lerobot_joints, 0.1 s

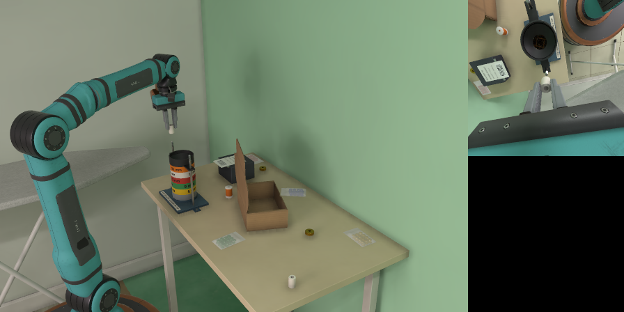R joints -22 -11 99 0 92 -60, 502 180 276, 0 0 -100, -99 13 0, 19. Camera -273 -1287 870, 54 74 -41, 80 -60 -3
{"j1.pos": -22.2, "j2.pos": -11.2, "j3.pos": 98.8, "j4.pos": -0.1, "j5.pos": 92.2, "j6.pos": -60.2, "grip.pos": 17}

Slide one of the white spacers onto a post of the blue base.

{"j1.pos": -22.3, "j2.pos": -11.3, "j3.pos": 99.7, "j4.pos": -0.1, "j5.pos": 91.5, "j6.pos": -60.1, "grip.pos": 12}
